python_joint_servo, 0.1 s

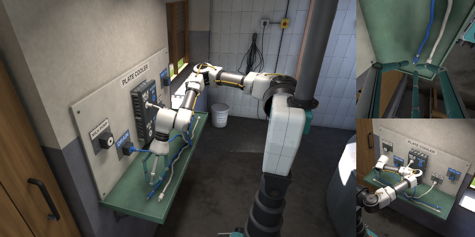R joints 93 22 -105 119 72 -56 -64, 483 144 72, 11 38 -92, -97 24 -2, 21, tips 0 -29 200, 5 3 199, -14 8 200. Torso joints 377. Base. Camera 99 709 782, 35 -79 -50, -92 -38 -4
arm.servo_j([1.616, 0.392, -1.837, 2.081, 1.261, -0.974, -1.124])
arm.gripper.move(0.021)
arm.move_thumb(0.000, -0.029, 0.200)
arm.move_index(0.005, 0.003, 0.199)
arm.move_middle(-0.014, 0.008, 0.200)
torso.move(0.377)
base.move(0.000, 0.000, 0.000)

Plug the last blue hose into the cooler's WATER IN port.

arm.servo_j([1.589, 0.387, -1.858, 2.064, 1.240, -0.960, -1.146])
arm.move_thumb(0.000, -0.029, 0.199)
arm.move_index(0.005, 0.003, 0.200)
arm.move_middle(-0.013, 0.007, 0.200)
